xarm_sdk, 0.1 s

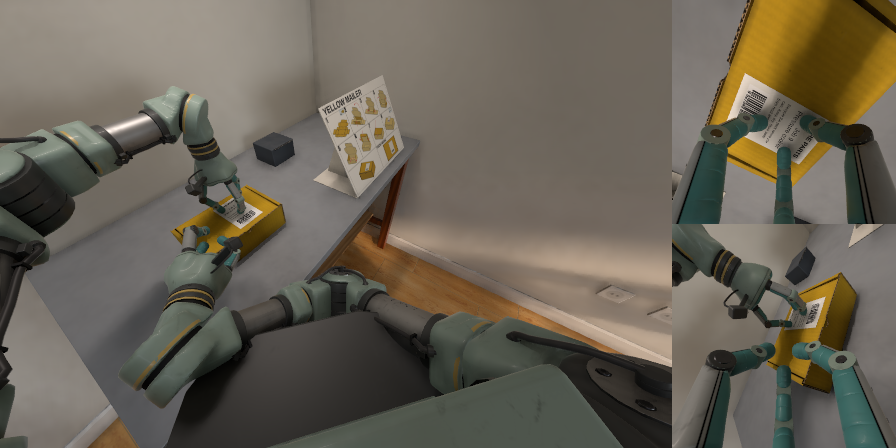R 436 166 152, 96 8 -25, -24 -15 -96, 23, tips 0 -20 146, 17 10 147, -17 10 147. L 609 155 93, -6 -6 -100, -20 98 -4, 42, tips 0 29 146, 25 -15 147, -25 -14 147. Base. Camera 102 -16 504, 67 -16 -73, -22 -97 0
right.set_servo_cartesian([435.9, 166.4, 151.8, -104.8, -7.3, -83.6])
right.set_gripper_position(140)
right.move_thumb(0.0, -19.9, 146.2)
right.move_index(16.6, 9.9, 146.5)
right.move_middle(-17.3, 9.8, 146.7)
left.set_servo_cartesian([609.2, 155.4, 93.0, -177.5, -3.9, -168.6])
left.set_gripper_position(251)
left.move_thumb(0.0, 28.9, 146.4)
left.move_index(25.2, -14.8, 147.0)
left.move_middle(-24.9, -14.3, 146.5)
base.move(0.0, 0.0, 0.0)

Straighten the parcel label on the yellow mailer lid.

right.set_servo_cartesian([436.2, 166.4, 151.4, -104.9, -7.3, -83.6])
right.set_gripper_position(142)
right.move_thumb(0.0, -20.1, 146.7)
right.move_index(16.7, 9.9, 146.2)
right.move_middle(-17.6, 10.2, 146.6)
left.set_servo_cartesian([596.4, 144.0, 86.4, -177.3, -4.8, -168.8])
left.set_gripper_position(258)
left.move_thumb(0.0, 29.3, 146.7)
left.move_index(24.8, -14.7, 146.9)
left.move_middle(-23.6, -17.8, 147.5)
